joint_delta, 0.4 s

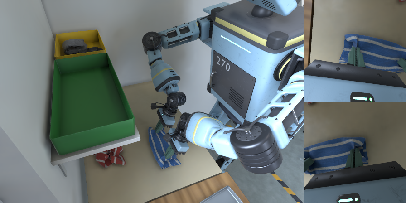R joints 91 14 -123 106 42 -69 -63, 403 -57 816, 42 -3 -90, -8 -100 0, 2. L joints 91 23 -123 109 39 -63 -76, 417 101 816, 41 -1 -91, -6 -100 -2, 2. Torso joints 502. Base. Camera 669 521 1553, -29 -71 -65, -93 36 1

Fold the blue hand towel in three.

R507502504509506495499498 L508503503509509496497498 B500500500
